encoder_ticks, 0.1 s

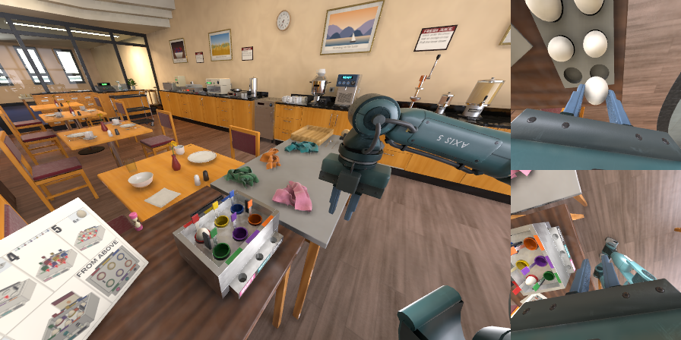R joints 116 76 -93 127 -70 104 -70, 322 -305 314, -1 0 -100, -84 -54 1, 22. L joints 96 90 -120 53 -68 60 -30, 316 747 96, 21 5 -98, -22 98 0, 39. Torso joints 427. Base. Camera 115 -30 581, 82 -29 -49, -33 -94 0
3367,2916,994,3492,1246,3235,1255,22,3137,3075,678,2649,1276,2725,1704,39,427,0,0,2048

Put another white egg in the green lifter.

3367,2916,994,3491,1246,3234,1254,22,3212,3139,808,2747,1110,2869,1754,37,427,0,0,2048
